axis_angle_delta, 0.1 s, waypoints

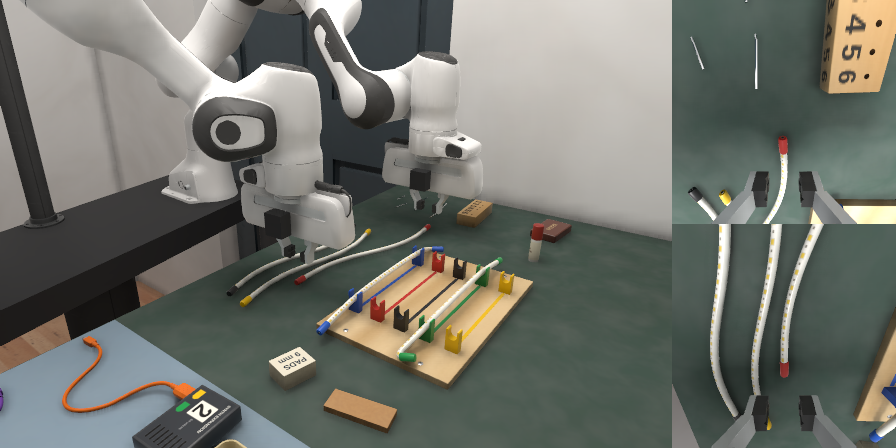R 623 -41 57, 1 0 -100, 99 -12 0, 25. L 732 265 55, 0 0 -100, 99 -14 0, 25. Camera 1024 -620 397, -46 80 -38, 87 49 -1

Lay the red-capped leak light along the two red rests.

right position: -0.1 0.0 -2.5
left position: -0.1 0.2 -2.4; rotation: 0.18 0.43 -0.89 0.6
